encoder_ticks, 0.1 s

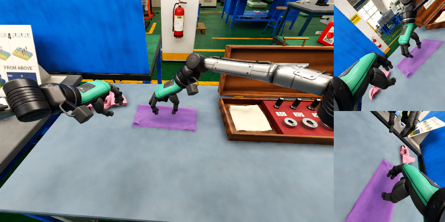R joints 99 17 -104 67 125 -52 -53, 561 46 43, 0 0 -100, 3 100 0, 52, tips 15 13 124, 24 80 125, 6 80 125, -10 41 66, -21 39 59. L joints 44 82 -41 134 47 -42 43, 487 205 123, 32 -13 -94, -87 35 -34, 29, tips 15 -25 125, 24 -69 125, 6 -69 125, -10 -40 66, -21 -39 59. Torso joints 229. Base. Head 4 36. Camera 149 6 444, 72 6 -70, 7 -100 -1
3174,2245,868,2806,3475,1461,1450,52,15,13,124,24,80,125,6,80,125,-10,41,66,-21,39,59,2549,2985,1577,3578,2581,1564,2540,29,15,-25,125,24,-69,125,6,-69,125,-10,-40,66,-21,-39,59,229,0,0,2048,2094,2457

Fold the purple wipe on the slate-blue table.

3169,2245,867,2807,3472,1465,1450,52,15,13,124,24,80,125,6,80,125,-10,41,66,-21,39,59,2549,2985,1577,3577,2581,1565,2540,29,15,-25,124,24,-69,125,6,-70,125,-10,-40,66,-21,-39,59,229,0,0,2048,2094,2457
